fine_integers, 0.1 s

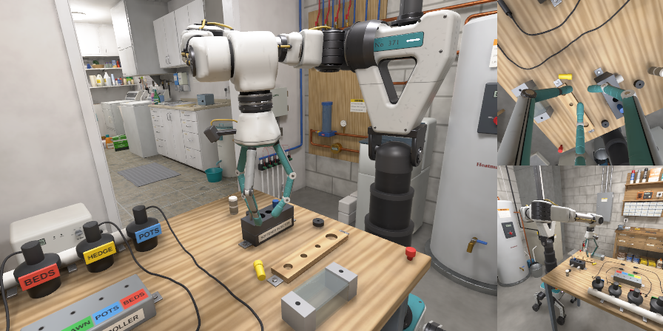R 505 -74 105, 0 0 -100, -90 -43 0, 36, tips 0 -24 199, 21 12 199, -21 12 199. Base. Camera 858 274 365, -65 -70 -30, -71 70 -7
50506,-7355,10457,26538,-16770,-48,3592,0,-2436,19943,2138,1212,19946,-2076,1232,19917,0,0,0

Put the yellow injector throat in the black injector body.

52343,-6008,8938,20982,-23436,37,3579,0,-2398,19945,2064,1232,19961,-2072,1217,19916,-9,24,0
